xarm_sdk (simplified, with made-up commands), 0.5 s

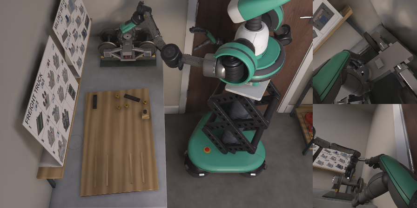R 364 -97 90, 70 69 -15, 29 -9 95, 96, tips 15 -12 123, 21 106 124, 4 106 125, -13 107 122, -28 104 102. L 694 100 114, -2 2 -100, -86 -51 1, 44, tips 15 -17 124, 20 -77 125, 4 -77 126, -13 -77 122, -28 -72 109. Base. Camera -150 1215 1299, 31 -52 -79, -87 -50 -1
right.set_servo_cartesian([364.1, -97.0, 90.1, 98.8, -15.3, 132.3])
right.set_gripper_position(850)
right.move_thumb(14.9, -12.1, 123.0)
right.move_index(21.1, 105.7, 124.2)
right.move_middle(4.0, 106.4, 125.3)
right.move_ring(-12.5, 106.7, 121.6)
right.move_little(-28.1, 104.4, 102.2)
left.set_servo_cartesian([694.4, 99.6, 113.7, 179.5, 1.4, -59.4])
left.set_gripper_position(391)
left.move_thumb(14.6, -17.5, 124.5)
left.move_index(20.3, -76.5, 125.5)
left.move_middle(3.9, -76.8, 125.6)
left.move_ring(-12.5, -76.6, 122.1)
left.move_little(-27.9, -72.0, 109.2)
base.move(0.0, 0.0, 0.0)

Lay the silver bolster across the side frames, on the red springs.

right.set_servo_cartesian([362.9, -97.2, 90.5, 98.7, -15.3, 132.3])
right.move_thumb(14.9, -12.0, 123.1)
right.move_index(21.1, 105.6, 124.3)
right.move_middle(3.9, 106.3, 125.3)
right.move_ring(-12.6, 106.7, 121.6)
right.move_little(-28.1, 104.3, 102.2)
left.set_servo_cartesian([693.5, 98.6, 105.5, 179.6, 1.4, -59.4])
left.set_gripper_position(258)
left.move_thumb(15.2, -54.5, 112.5)
left.move_index(20.9, -55.5, 120.4)
left.move_middle(4.0, -65.1, 122.2)
left.move_ring(-12.5, -70.6, 120.8)
left.move_little(-27.5, -72.4, 109.2)
base.move(-0.1, 0.0, 0.0)
